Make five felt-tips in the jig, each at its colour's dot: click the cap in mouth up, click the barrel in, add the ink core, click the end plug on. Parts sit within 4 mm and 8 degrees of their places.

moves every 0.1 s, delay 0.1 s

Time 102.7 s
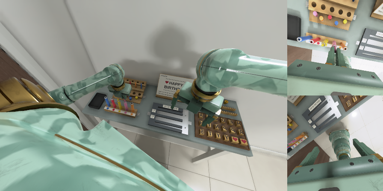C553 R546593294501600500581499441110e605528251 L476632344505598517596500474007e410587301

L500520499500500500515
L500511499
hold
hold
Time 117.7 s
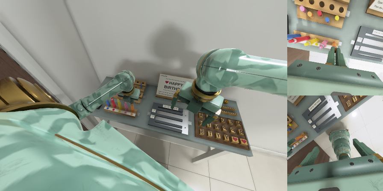C553 R546592294501600500581499441110e605528251 L487638341505598517597500474018e426602293

hold
L500500500
L500498500
L500492500
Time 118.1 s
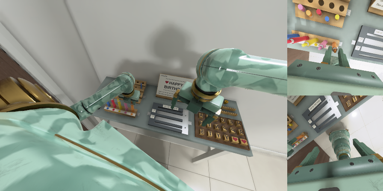C553 R546592294501600500581499441110e605528251 L487639341505598517597500474022e426602293

L501485501
L502483508
L504485517e509496515
L508494530e518499516
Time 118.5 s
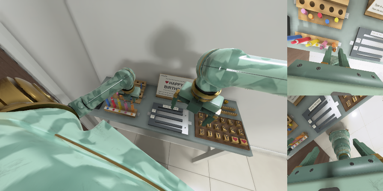C553 R546592294501600500581499441110e605528251 L488632345505598517597500474022e427600298

L511505541e525500518
L513510548e529498520
L514510552501500500500e532495522
L514510553e532492524
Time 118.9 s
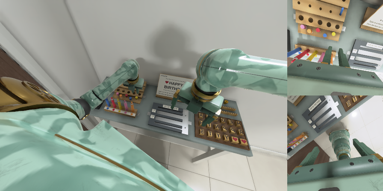C553 R546593294501600500581499441110e605528251 L493635362505599516597500474022e436599305

L514510553e533488525
L513510551
L512510546
L508513534
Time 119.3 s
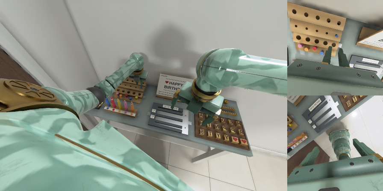C553 R546592294501600500581499441110e605528251 L499640384505599516597499474022e451594316

L505515521
L502511509
L500505503
hold
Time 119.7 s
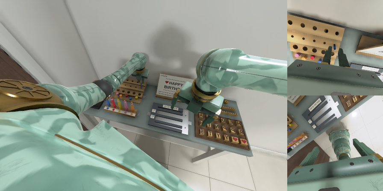C553 R546592294501600500581499441110e605528251 L501645392505598517596499474022e459588322

L500500500
hold
hold
L500505499
L499511500
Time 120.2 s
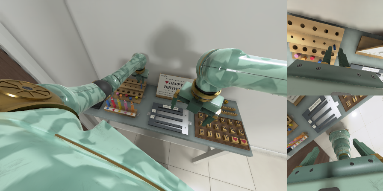C553 R546592294501600500581499441110e605528251 L501646392505598517596499474022e459588321

L500513500
L500511500
L500506499501500500500
L500502499
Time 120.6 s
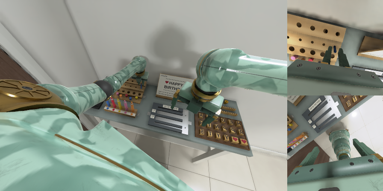C553 R546592294501600500581499441110e605528251 L501651392505598517596500474022e461589321

hold
L500499500500500500486
L500499500
hold
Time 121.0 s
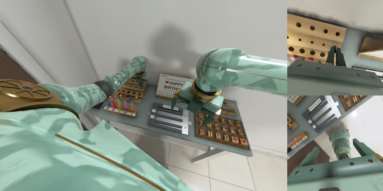C553 R546592294501600500581499441110e605528251 L501651392505598518596500474008e460589321

hold
L500498499500500500497
L500492499
L500483500
L499469500
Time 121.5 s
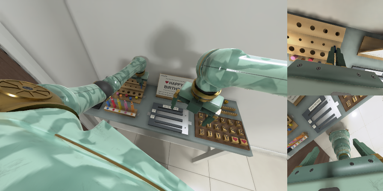C553 R546592294501600500581499441110e605528251 L501650392505598518597500474007e460589321

L496458497
L485458489
L473465481
L463475474e462510485
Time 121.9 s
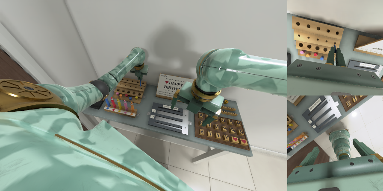C553 R546592294501600500581500441110e605528251 L498634390505598518597500474007e454589321

L457483470499500500500e457509481
L455486469e453504480
L454486468e450498480
L455487469e451494479
